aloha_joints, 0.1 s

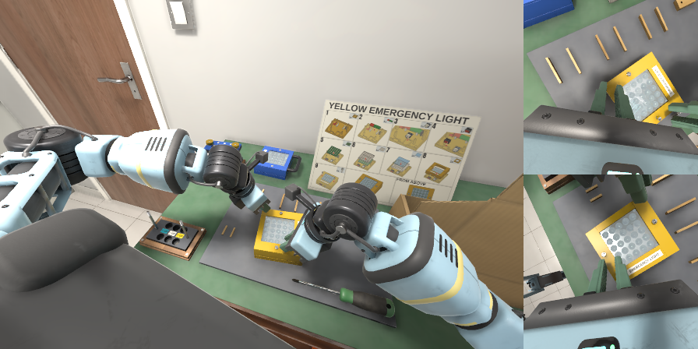R joints 72 9 -67 103 -119 85 -4, 392 103 970, 4 46 -89, 100 -7 1, 16. L joints 96 59 -93 123 -119 61 41, 469 208 971, 42 -24 -88, -49 -87 0, 16. Torso joints 485. Base. Camera 131 39 1416, 67 35 -66, 46 -89 0
[1.678, 1.024, -1.625, 2.145, -2.069, 1.059, 0.722, 0.14, 1.260, 0.154, -1.166, 1.804, -2.070, 1.476, -0.076, 0.14, 0.485, 0.000, 0.000, 0.000]

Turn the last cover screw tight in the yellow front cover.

[1.623, 1.199, -1.640, 2.184, -2.045, 0.748, 0.413, 0.14, 1.390, 0.018, -1.243, 1.645, -1.974, 1.627, -0.215, 0.14, 0.485, 0.000, 0.000, 0.000]
